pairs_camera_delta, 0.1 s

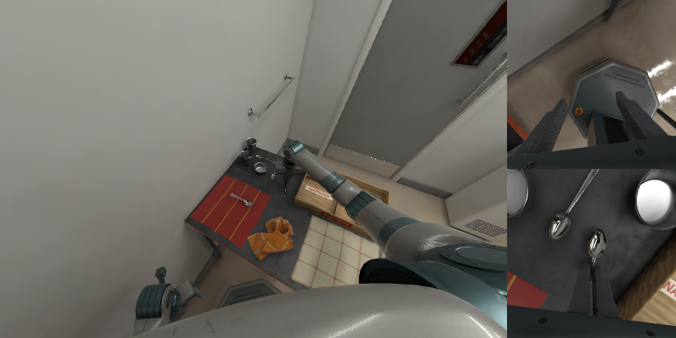R 171 85 925, 0 64 77, 100 3 -3, 5. L -247 507 637, 3 64 77, 79 -49 38, 83. Base. Head -12 50. Camera 1590, 0 -64 -77

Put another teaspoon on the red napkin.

R: position x=-6 y=-15 z=-23 grip=-5 | L: position x=+0 y=+0 z=+0 | base forward=+0 left=+0 turn_left=+0.0
